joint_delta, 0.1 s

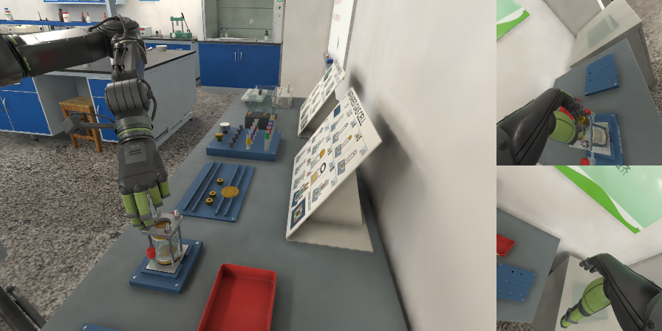R joints 117 37 -77 95 83 -97 56, 502 -148 423, 0 0 -100, 100 0 0, 96, tips 15 -12 123, 21 106 124, 4 106 125, -13 107 122, -28 104 102. L joints 115 71 -127 121 81 -33 4, 444 234 133, 13 1 -99, -67 74 -8, 10, tips 15 -34 124, 24 -59 126, 6 -58 125, -10 -43 56, -22 -42 51. Torso joints 453. Base. Camera 787 -55 467, -38 79 -48, 90 44 1

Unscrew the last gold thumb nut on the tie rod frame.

R501500501499501499499500 L423505591558277401814490t503489497i498509497m500505498r500499500l500500500 T499 B500500500
